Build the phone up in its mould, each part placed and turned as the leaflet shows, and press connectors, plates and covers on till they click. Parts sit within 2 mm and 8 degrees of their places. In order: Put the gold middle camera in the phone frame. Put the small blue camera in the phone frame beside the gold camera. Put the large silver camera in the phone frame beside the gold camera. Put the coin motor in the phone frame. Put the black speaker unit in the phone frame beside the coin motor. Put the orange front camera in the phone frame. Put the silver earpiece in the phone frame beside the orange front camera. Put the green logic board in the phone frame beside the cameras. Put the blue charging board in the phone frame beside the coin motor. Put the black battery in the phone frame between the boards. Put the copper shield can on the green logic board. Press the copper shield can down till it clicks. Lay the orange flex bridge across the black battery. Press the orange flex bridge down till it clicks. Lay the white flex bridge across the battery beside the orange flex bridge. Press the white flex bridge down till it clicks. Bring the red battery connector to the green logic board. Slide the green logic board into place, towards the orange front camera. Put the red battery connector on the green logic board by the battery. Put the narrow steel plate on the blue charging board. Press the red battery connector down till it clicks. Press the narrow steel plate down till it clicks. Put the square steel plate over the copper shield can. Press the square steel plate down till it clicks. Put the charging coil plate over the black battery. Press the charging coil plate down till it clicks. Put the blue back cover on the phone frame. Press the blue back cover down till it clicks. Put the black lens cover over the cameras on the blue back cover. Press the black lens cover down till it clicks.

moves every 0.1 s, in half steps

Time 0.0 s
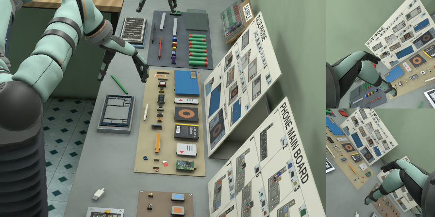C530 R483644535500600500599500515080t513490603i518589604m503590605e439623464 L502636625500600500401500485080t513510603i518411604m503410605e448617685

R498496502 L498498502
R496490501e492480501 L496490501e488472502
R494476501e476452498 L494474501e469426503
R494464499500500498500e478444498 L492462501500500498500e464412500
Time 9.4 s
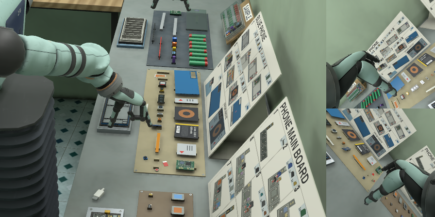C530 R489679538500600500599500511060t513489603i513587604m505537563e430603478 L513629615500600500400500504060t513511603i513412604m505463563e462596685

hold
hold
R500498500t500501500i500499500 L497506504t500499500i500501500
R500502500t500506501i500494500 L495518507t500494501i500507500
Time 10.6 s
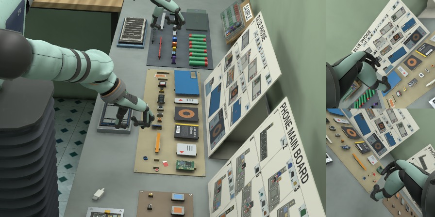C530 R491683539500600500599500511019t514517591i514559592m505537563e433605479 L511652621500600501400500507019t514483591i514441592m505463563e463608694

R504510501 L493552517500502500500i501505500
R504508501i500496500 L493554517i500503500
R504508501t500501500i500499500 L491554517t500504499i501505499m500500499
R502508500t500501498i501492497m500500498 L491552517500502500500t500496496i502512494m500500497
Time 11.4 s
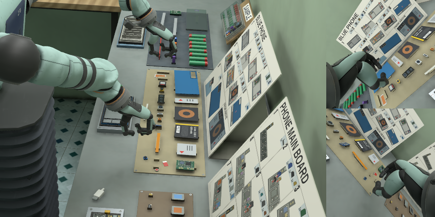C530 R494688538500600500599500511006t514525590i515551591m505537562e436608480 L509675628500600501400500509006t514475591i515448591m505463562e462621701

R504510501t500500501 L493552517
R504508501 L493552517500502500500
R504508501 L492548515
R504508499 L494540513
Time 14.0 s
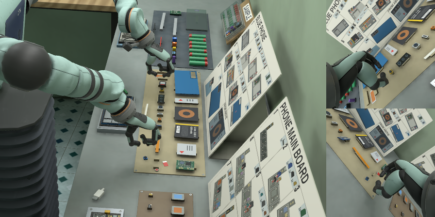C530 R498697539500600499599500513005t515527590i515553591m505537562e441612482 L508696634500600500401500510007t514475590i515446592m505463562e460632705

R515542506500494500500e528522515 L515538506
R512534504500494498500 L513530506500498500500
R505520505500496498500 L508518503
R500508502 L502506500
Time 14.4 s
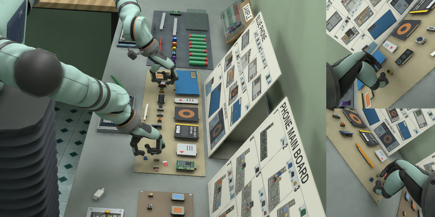C530 R500704540500600499599500517005t515527590i515553591m505537562e445617484 L511703635499600500400499509007t514475590i515446592m505463562e461637704

R498500500
hold
L498496502
hold
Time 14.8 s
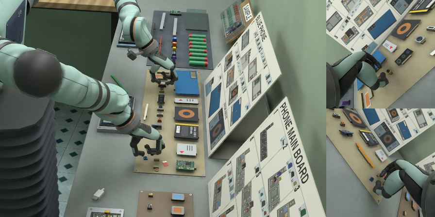C530 R500704540500600500599500517005t515527590i515553591m505537562e445617484 L511703635500600500400500509007t514475590i515446592m505463562e461637704

hold
hold
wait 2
L499502496498498498500
L497508491e506504487
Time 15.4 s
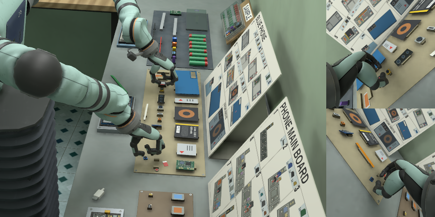C530 R500704540500600500599500517005t515527590i515553591m505537562e445617484 L511703634500600500400500508007t514475590i515446592m505463562e461638704

L497510491e506504487
L497508491
L497512495
L498512500
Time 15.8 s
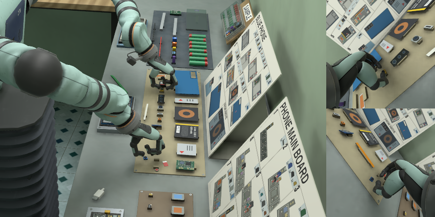C530 R500704540500600500599500517005t515527590i515553591m505537562e445617484 L511706633500600500400500508007t514475590i515446592m505463562e462639702

L498508502
L498502500
L498498500
hold
hold
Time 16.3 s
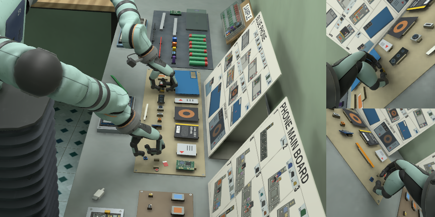C530 R500704540500600500599500517005t515527590i515553591m505537562e445617484 L511707633501600500400501508007t514474590i515446592m505463562e461640702

Lt500496501i500505500
hold
Li500505500
Lt500502500i500502500
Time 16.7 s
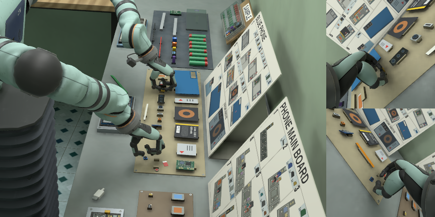C530 R500704540500600500599500517005t515527590i515553591m505537562e445617484 L511707633501600500400501508002t514472591i515450593m505463562e461640702

Lt501500499i501503498m500500499
Lt501497498i501505497m500500497
Li501504497
Lt500495498i500504498m500500497
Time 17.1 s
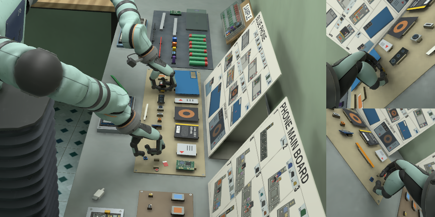C530 R500704540500600500599500517005t515527590i515553591m505537562e445617484 L511707633500600500400501508002t515472590i515452591m505463560e461640702

Lm500500497
hold
Li501504498m500500497
hold
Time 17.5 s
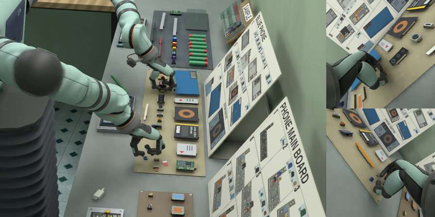C530 R500704540500600500599500517005t515527590i515553591m505537562e445617484 L511707633500600500400501508002t514472590i515451591m505463556e461640702

hold
Lm500500498
hold
hold
L498494500m500499498
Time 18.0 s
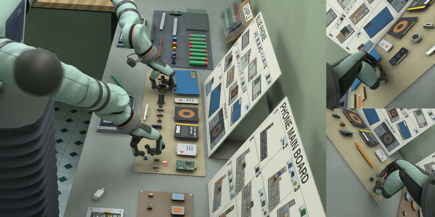C530 R500704540500600500599500517005t515527590i515553591m505537562e445617484 L511707633500600500400501508002t514472590i516451592m505463554e461640702

L498490500
L498484502
L496480499
L493482495500508500500
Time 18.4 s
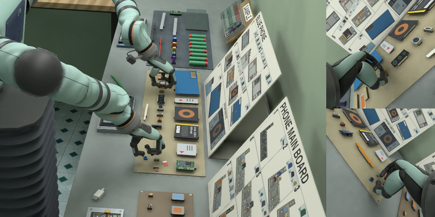C530 R500704540500600500599500517005t515527590i515553591m505537562e445617484 L511704632501600500400501509002t514472590i516451592m505462552e461639702

L485486490500520500500
L477488482500536500500
L468490475500550500500
L464490470500558500500
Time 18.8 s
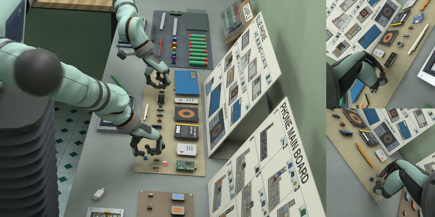C530 R500704540500600500599500517005t515527590i515553591m505537562e445617484 L505702628501600500408501539002t514472590i516451591m505462552e460637704

L461492467500562500500
L461494465500562500500
L461494465500562502500
L461494465498564502500e510476487
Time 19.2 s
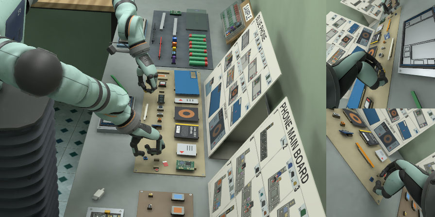C530 R500704540500600500599500517005t515527590i515553591m505537562e445617484 L497702620500600500436500577002t514472590i516451591m505462552e460634705

L461496465498564502500
L461498467500562502500
L461500467500562500500
L465500468498558500500
